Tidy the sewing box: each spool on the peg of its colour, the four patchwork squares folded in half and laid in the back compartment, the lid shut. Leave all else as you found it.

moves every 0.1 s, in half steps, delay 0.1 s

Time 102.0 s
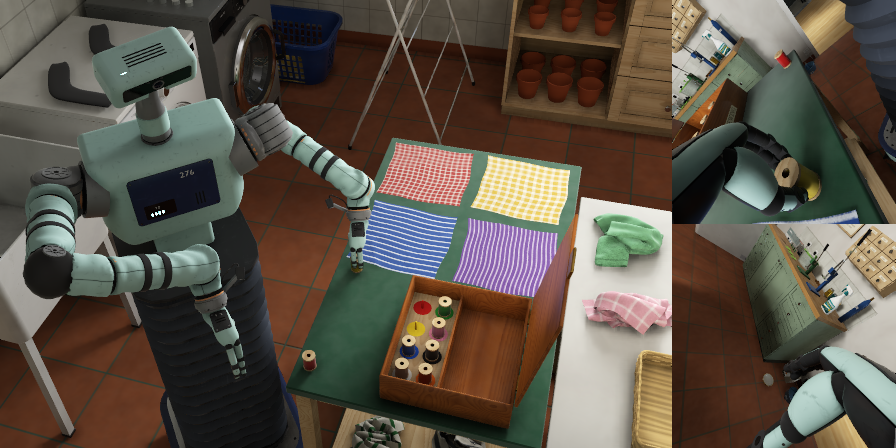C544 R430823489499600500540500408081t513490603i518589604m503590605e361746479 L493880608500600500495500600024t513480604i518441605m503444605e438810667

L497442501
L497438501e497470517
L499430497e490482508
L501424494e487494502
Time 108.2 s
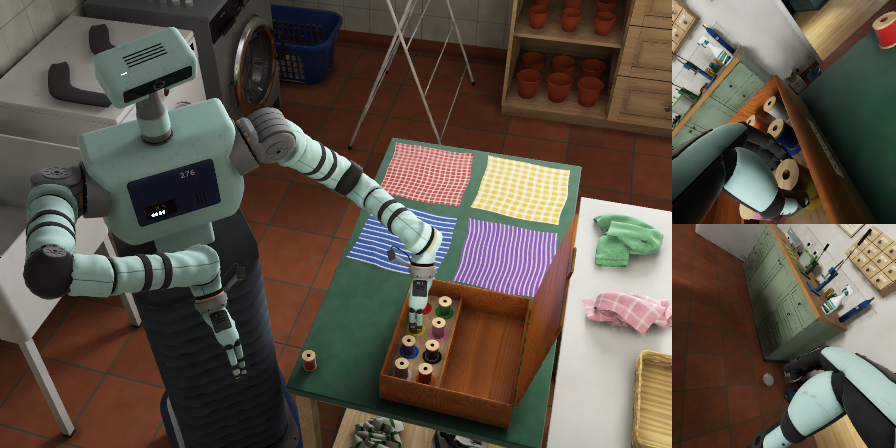C544 R430823489499600500540500408081t513490603i518589604m503590605e361746479 L528872549500600500509500600030t512483604i518439605m503441606e488826629

hold
Li500498500
Lt500501500
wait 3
L497474501t500502500i500498500m500498500
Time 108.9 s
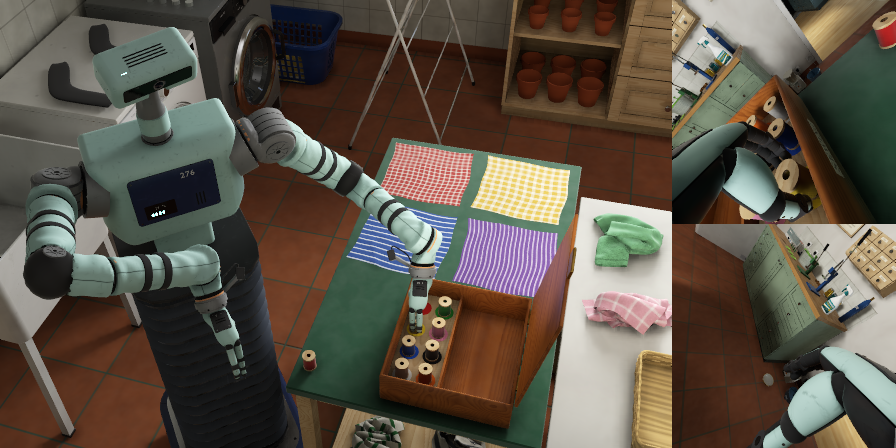C544 R430823489499600500540500408081t513490603i518589604m503590605e361746479 L528872549500600500509500600040t513487604i518434605m503434606e488826629

L496450500
L487440499t500501500
L477442496
L464464490500508500500
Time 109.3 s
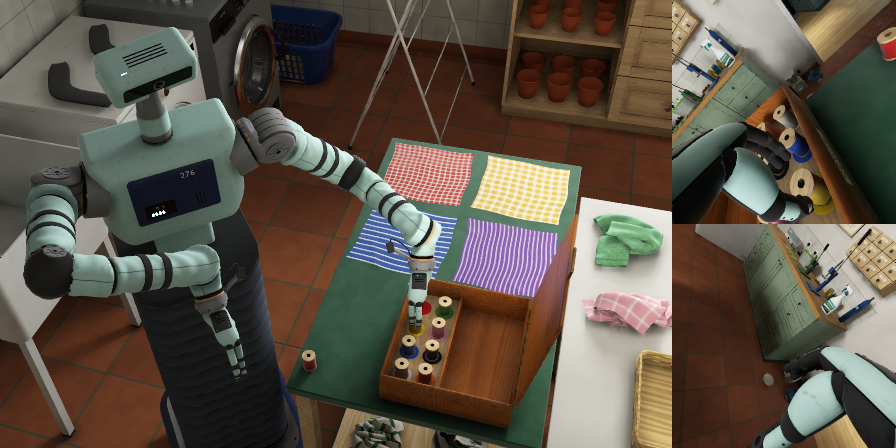C544 R430823489499600500540500408081t513490603i518589604m503590605e361746479 L527864548501600500509500600043t513489604i518433605m503433606e491822631

L452486488499514502500
L438496484499516502500e490510497
L428498480500518500500e486514492
L417498476500520500500e489514491
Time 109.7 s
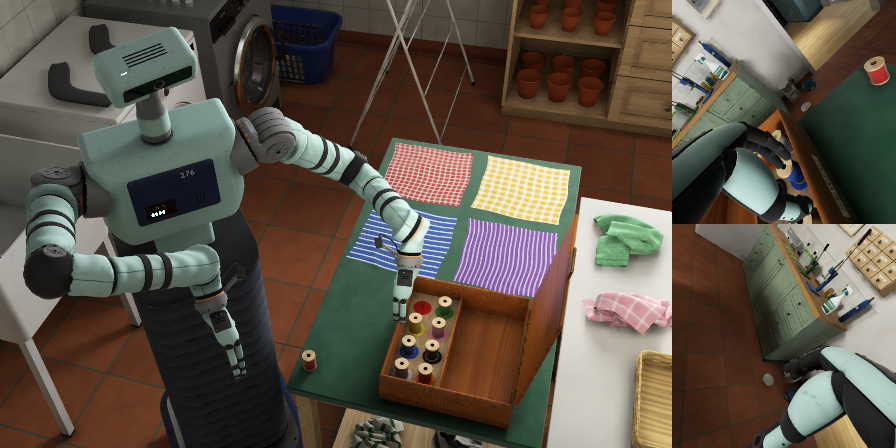C544 R430823489499600500540500408081t513490603i518589604m503590605e361746479 L517859545500600500517500598043t513489604i518433605m503432606e491822632

L409498474499520502500e490514489
L404498473499520502500e489518484
L402496472500520500500e486518480
L404498473502518501500e488520477
